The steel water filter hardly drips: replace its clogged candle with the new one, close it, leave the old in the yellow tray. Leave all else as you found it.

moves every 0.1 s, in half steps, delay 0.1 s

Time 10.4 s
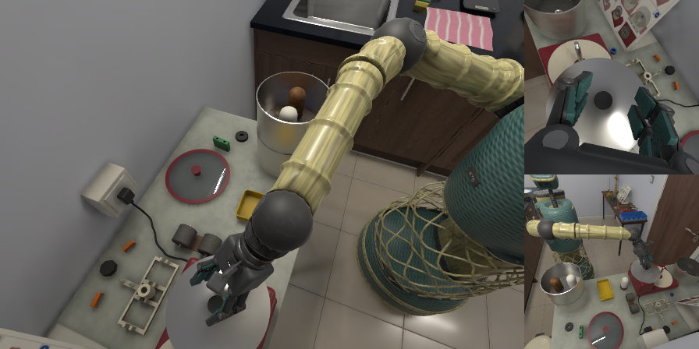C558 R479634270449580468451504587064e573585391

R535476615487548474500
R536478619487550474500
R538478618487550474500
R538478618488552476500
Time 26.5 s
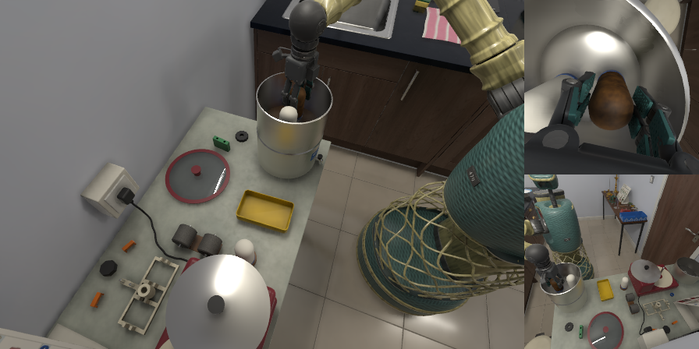C558 R526642410500600499572500569058e614573492

R500500498500498502460
R500500500500454500490
R500500500500422500490e492532517
R500500500498404500490
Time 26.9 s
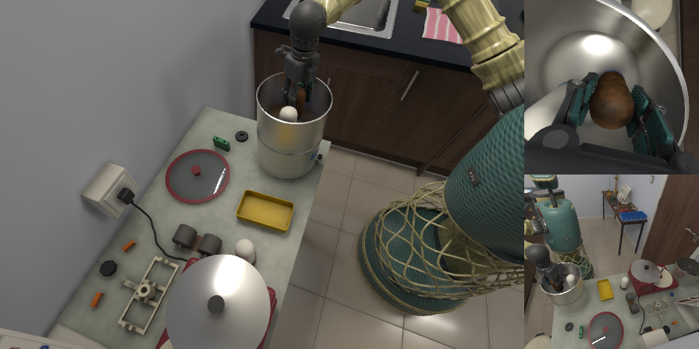C558 R526642410500600500575499566050e614572491

R500500500498396500500
R500500500498394500500
R500500500498392500500
R500500500498392500500
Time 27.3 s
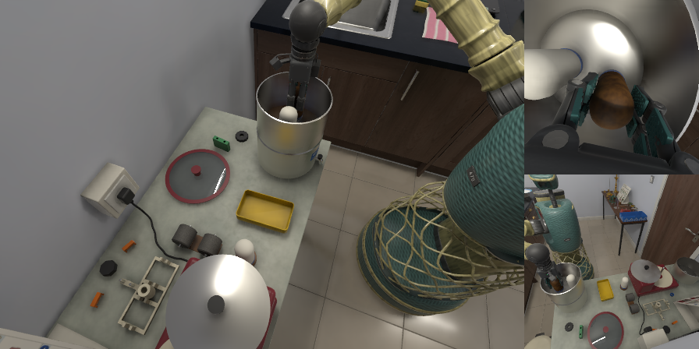C558 R526642410500600500511500599050e612579494

R500500500500394498500e491534513
R500500500500394498500
R500500500500392498500
R500500500500392498500
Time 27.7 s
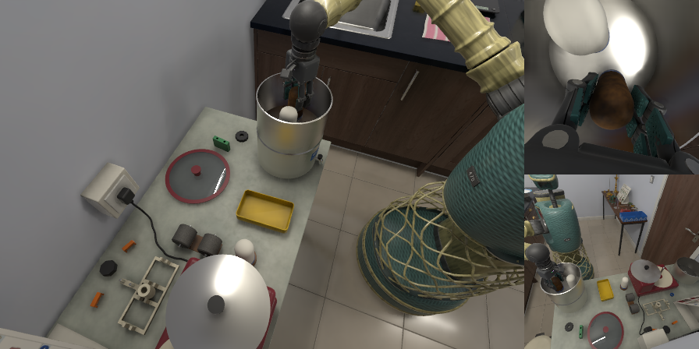C558 R526642410500600501437500577050e610585496

R500500500500394498500
R500500500500394498500e489530507
R500500500500392498500
R500500500500392498500
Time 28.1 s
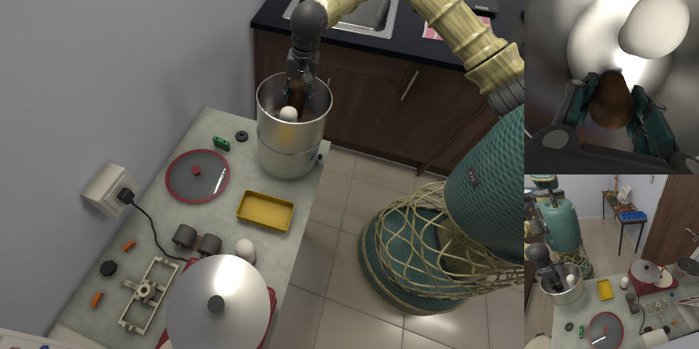C558 R526642410499600500400499509050e609590498

R500500500500394498500
R500500500500394498500
R500500500501394498500e490526502
R500500500501392498500
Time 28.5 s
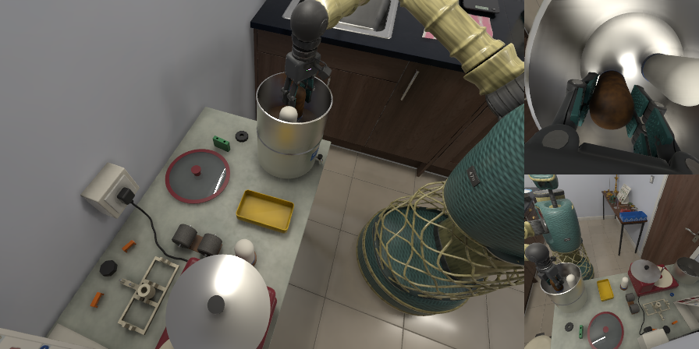C558 R526642410499600500424499435050e608595499

R500500500501392498500
R500500500501394498500
R500500500501398498500
R500500500501404498500e489520499
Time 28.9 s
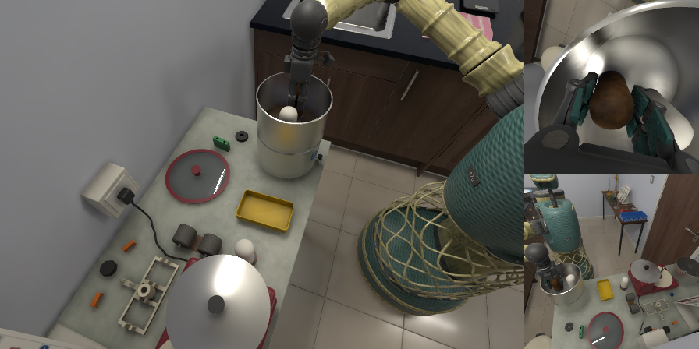C558 R526642410499600499493499400050e606600500

R500500500502424500500
R500500500502462500500
hold
hold
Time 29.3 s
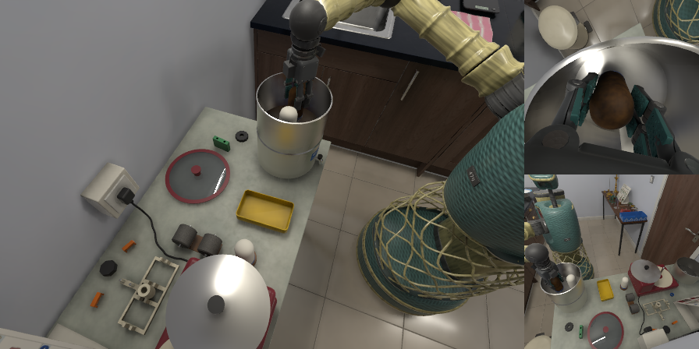C558 R526642410500600499544499410050e605603500

R500500500502502500510
R500500500502510500508
R500500500502540500500
R500500498502572500500
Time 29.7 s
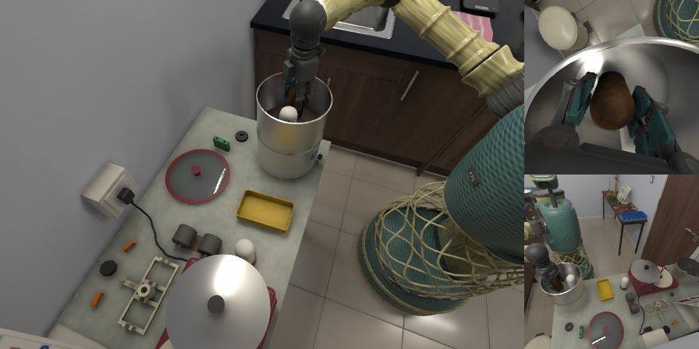C558 R526642410500600499542499409058e605603500

R501498498502592501500
R501498498500602502500e506484499
R500498500500606500500
R500500500500608500500
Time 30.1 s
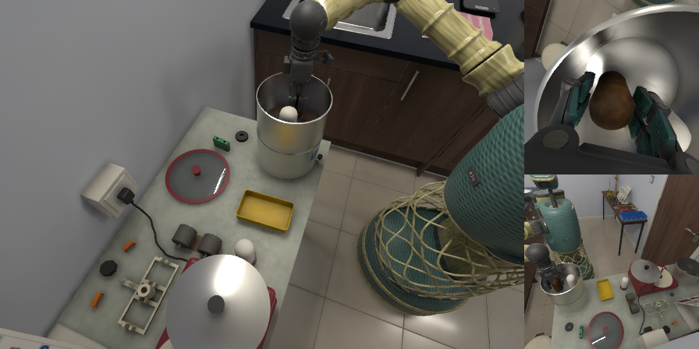C558 R526642410500600500480500402058e606599499

R500500498500608500500
R501498498500606500500e505482497
R502498500500606500500
R500500500500606500500
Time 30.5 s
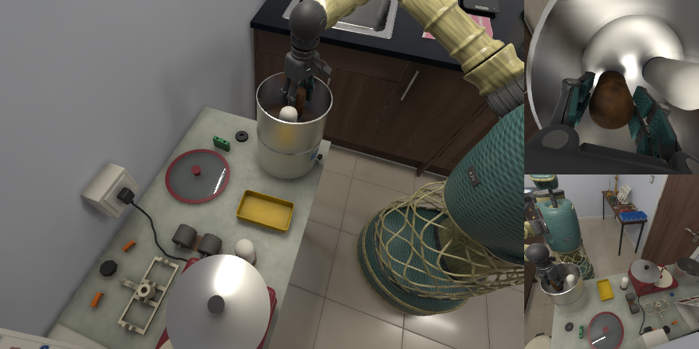C558 R526642410500600500416500446058e607594498

R500498498500608502500
R500498498500608502500e507480496
R502498500500606500500
R500500500500606500500
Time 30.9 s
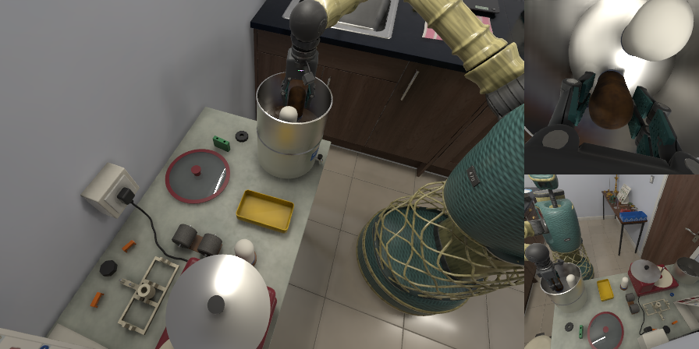C558 R526642410500600500403500522058e609590497

R500500498500606500500
R501498498500606500500
R502498500500608500500e509476494
R500500500500608500500
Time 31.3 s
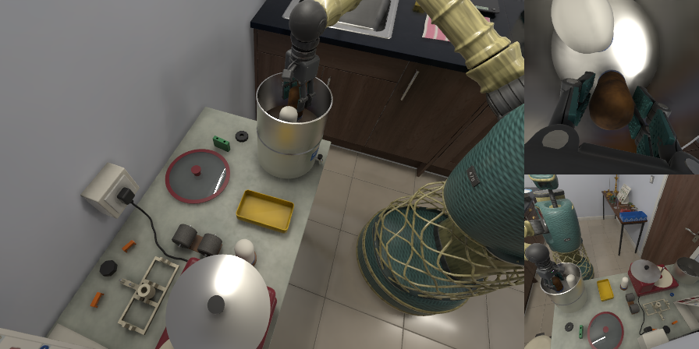C558 R526642410500600500447500585058e611584496

R500500500500606500500
R500498498500606500500
R501496498502606501500e509470487
R500498498502604500500
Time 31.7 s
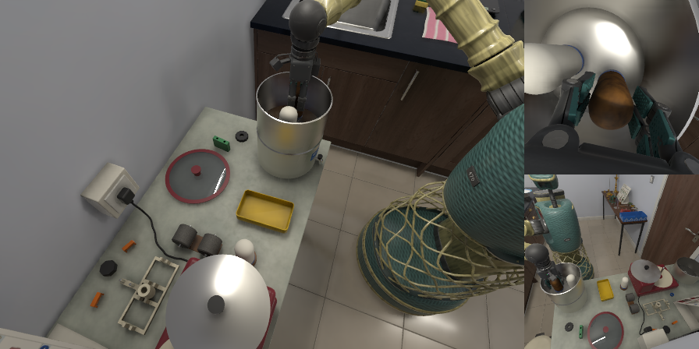C558 R526642410500600499524500597058e613578494

R500500500500598500500
R500500500500580500460
R502498500500542500460
R500498500500500500460
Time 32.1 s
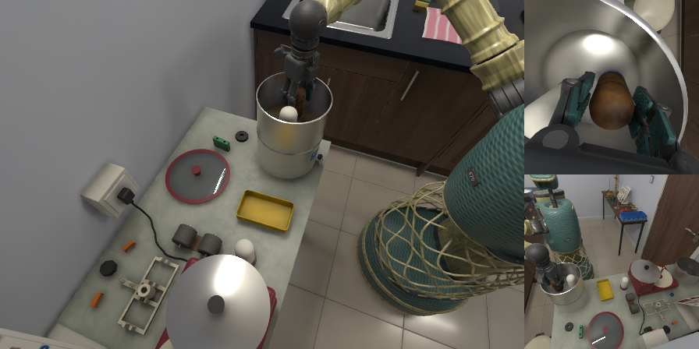C558 R526642410500600500577500564058e614572491

R500498500500456500490
R500498500500422500490
R500498500500402500490e490536517
R500498500500396500500
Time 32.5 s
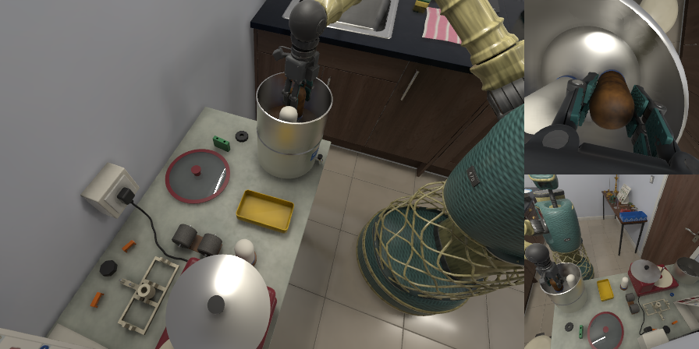C558 R526642410500600500564500577050e614574492

R500498500500394500500
R500498500500394500500
R500498500500392500500
R500498500500392500500e490530511
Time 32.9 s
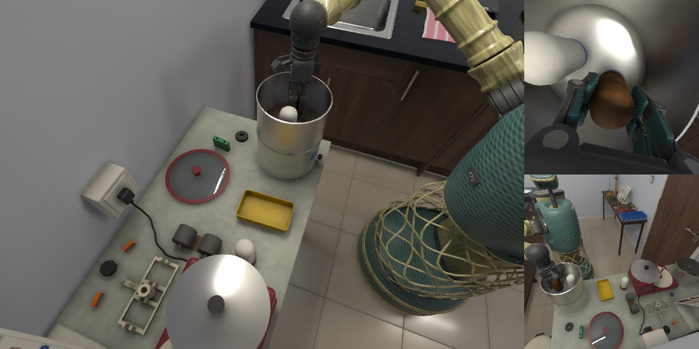C558 R526642410500600500491500600050e612581494

R500498500500394500500
R500498500500394500500
R500498500500392498500
R500498500500392498500e489530507
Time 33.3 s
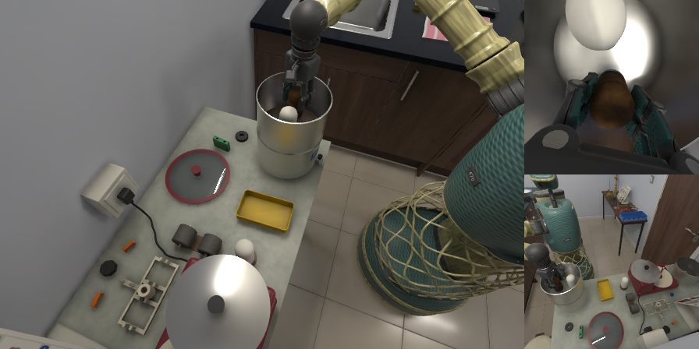C558 R526642410500600500423500563050e610586497

R500500500500394498500
R500500500500394498500
R500500500500392498500
R500500500500392498500
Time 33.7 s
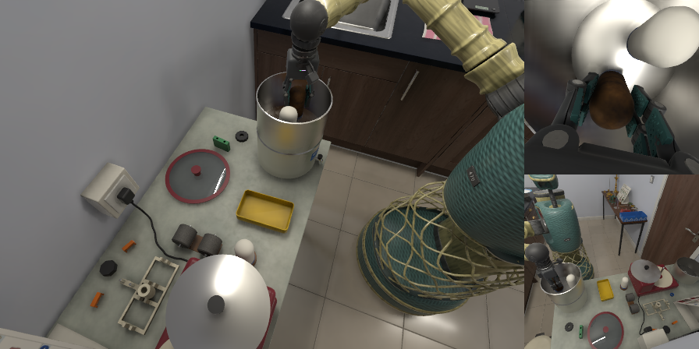C558 R526641410499600500401499489050e608592498

R500498500500394498500e490526502
R500498500501394498500
R500496500501394498500
R500494500501392498500
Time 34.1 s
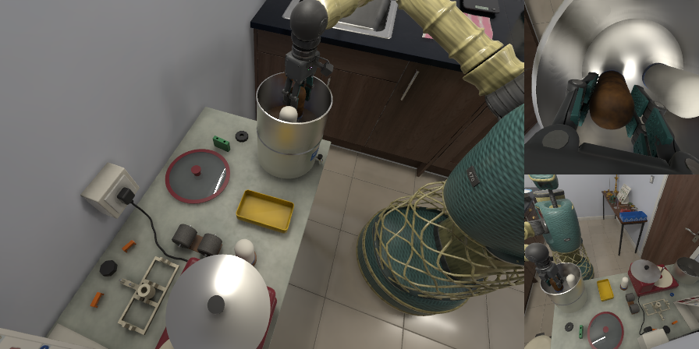C558 R526641410499600500431499428050e607597499

R500492500501392498500
R500490500502396500500e489520499
R500488500502404500500
R502490500502426500500
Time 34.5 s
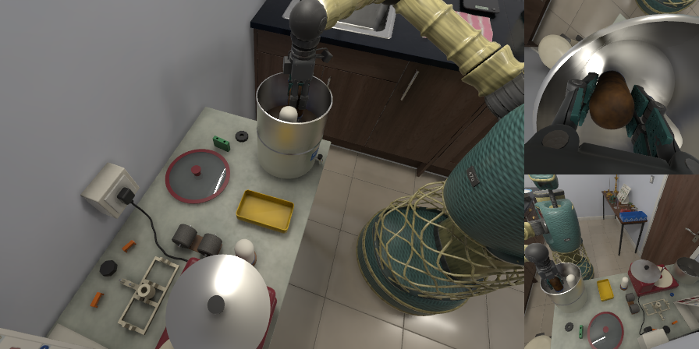C558 R526641410500600499503499400050e605601499

R501496498500462500500
hold
hold
R500498498
